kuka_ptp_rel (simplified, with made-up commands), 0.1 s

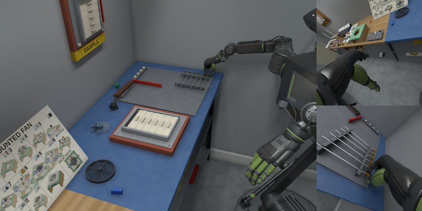R joints 102 135 -112 87 88 -34 -9, 122 -743 833, 7 -7 -100, 76 -64 10, 0, tips 15 35 124, 17 57 126, 6 44 67, -9 41 59, -20 38 54. L joints 95 66 -71 124 74 -89 57, 439 250 1060, 0 0 -100, -100 0 0, 96, tips 15 12 123, 21 -106 124, 4 -106 125, -13 -107 122, -28 -104 102. Torso joints 381. Base. Camera 934 754 1744, -25 -79 -56, -95 32 -3

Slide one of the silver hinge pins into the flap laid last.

R: PTP_REL {A1 0.14, A2 0.13, A3 0.53, A4 0.16, A5 -0.26, A6 -0.62, A7 0.10}
R: GRIP(0.0)
